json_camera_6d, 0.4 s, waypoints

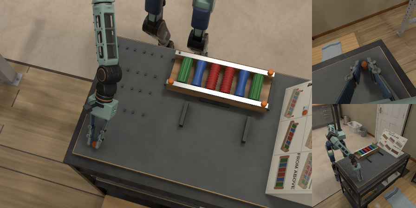R -230 139 1509, -25 86 44, -91 -36 20, 21. Camera 1485, -6 -37 -93
{"arm": {"position": [-0.230, 0.139, 1.509], "rotation": [-0.327, 0.352, -0.877, -0.912, -0.361, 0.195], "gripper": 0.021}}

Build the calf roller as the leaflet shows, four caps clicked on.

{"arm": {"position": [-0.222, 0.113, 1.475], "rotation": [-0.329, 0.350, -0.877, -0.910, -0.365, 0.196], "gripper": 0.009}}
